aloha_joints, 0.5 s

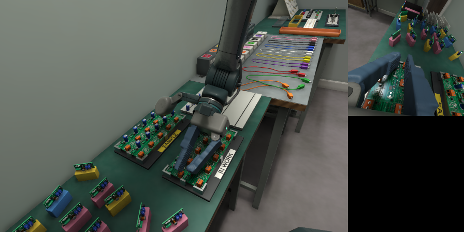R joints -10 69 101 88 58 10, 497 295 50, -9 85 -52, 99 11 1, 14. Torso joints 315. Base. Camera 285 518 424, 57 -57 -59, -75 -65 -9
[-0.172, 1.205, 1.771, 1.536, 1.017, 0.182, 0.16, 0.315, 0.000, 0.000, 0.000]

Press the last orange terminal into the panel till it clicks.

[-0.174, 1.170, 1.798, 1.530, 1.003, 0.185, 0.20, 0.316, 0.000, 0.000, 0.000]
